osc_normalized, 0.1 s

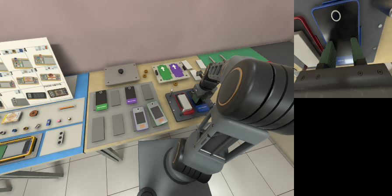R 358 -153 31, 0 0 -100, 17 -98 0, 34. Base. Head -4 54. Camera 13 161 548, 58 -4 -81, -7 -100 0

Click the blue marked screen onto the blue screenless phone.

[0.000, 0.000, 0.000, 0.000, 0.000, 0.000, 0.27, 0.000, 0.000, 0.000, 0.000, 0.000]
